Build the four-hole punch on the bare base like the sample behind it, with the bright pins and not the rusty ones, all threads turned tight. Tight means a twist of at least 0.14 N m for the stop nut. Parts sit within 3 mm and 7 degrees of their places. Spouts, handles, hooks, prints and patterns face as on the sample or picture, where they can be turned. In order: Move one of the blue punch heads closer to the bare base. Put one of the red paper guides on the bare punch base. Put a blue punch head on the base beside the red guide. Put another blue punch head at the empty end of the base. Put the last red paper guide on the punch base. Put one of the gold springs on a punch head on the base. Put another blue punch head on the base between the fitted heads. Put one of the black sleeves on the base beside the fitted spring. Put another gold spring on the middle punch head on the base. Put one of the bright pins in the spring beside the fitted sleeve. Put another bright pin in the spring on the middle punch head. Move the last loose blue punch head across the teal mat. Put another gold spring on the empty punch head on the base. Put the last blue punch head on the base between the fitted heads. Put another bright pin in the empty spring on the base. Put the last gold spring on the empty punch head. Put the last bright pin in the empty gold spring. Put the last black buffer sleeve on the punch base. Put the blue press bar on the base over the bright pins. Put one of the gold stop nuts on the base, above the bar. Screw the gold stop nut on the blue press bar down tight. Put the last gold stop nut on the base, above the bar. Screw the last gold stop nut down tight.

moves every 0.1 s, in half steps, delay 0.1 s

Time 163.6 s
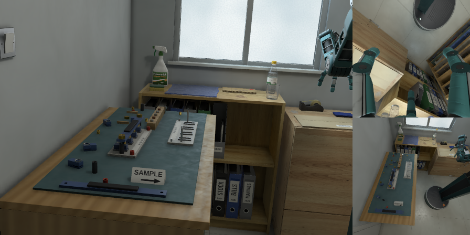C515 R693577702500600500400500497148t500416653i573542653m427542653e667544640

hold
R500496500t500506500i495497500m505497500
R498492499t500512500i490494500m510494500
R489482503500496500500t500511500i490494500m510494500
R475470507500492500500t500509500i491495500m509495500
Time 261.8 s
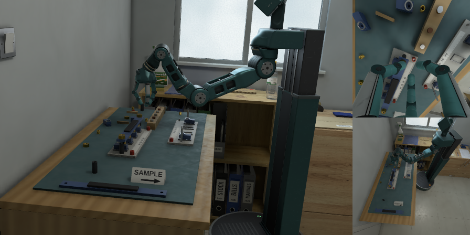C515 R465600677501600500595499469028t500478652i519511653m481511652e524591683

R501498498 B502500473
B501500480
B501500487
R501500496 B501500494
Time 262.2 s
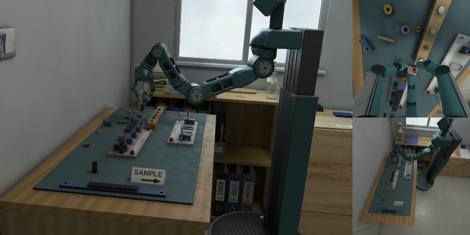C515 R463599689501600500593499462028t500478652i519511653m481511652e523591689

B500500492
B500500481
R501500504 B500500465
B500500451
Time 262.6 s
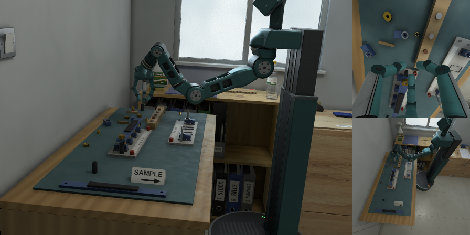C515 R463599695500600500591500458028t500478652i519511653m481511652e522591694

B500500439
B500500432
R499500502 B500500428
B500500427
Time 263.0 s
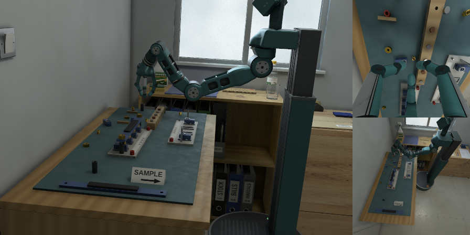C515 R464600725501600500582499442028t500478652i519511653m481511652e523591714

R502498501 B500500429
B500500436
B500500446
R499500497 B500500457
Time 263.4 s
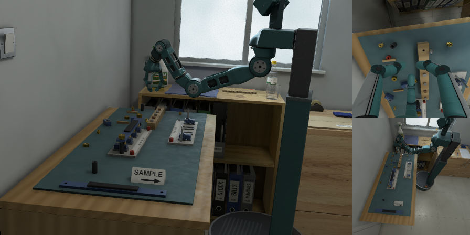C515 R473599756500600500568499427028t500478652i519511653m481511652e527591733

B500500471
R499500497 B501500487
R499500496
hold
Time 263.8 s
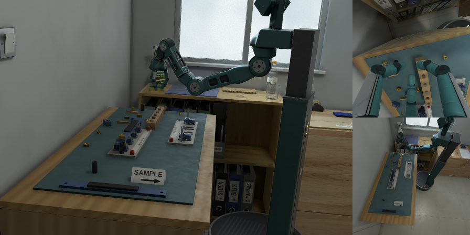C515 R477599767500600500563499422028t500478652i519511653m481511652e529591738

hold
hold
hold
R500496500t500498500i502501500m498501500
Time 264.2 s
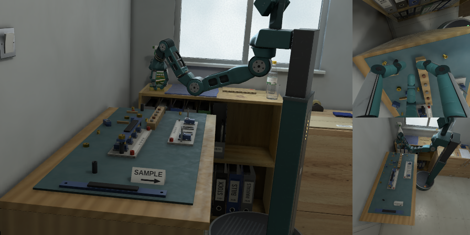C515 R477599766500600500563500422028t500478652i519511653m481511652e529591737

R496492499
R488488492500498500500
R473490485500494500500
R453508475500490500500
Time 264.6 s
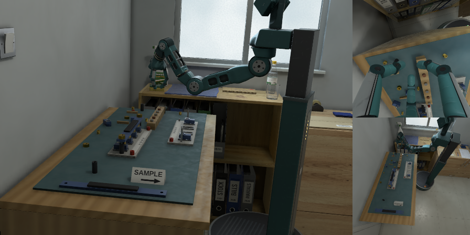C515 R475598765500600500564499423032t500476652i521512653m479512652e527588736

R436528465500486500500
R427546458499484502500
R425556458501484503500
R427562460501486503500
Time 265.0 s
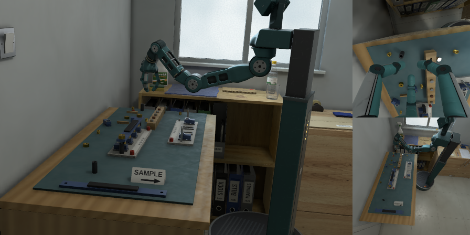C515 R463603759501600499570499429032t500476652i521512653m479512652e525586732

R430566461499488502500
R443562467499490502500
R456554474501492503500
R471536485501494503500
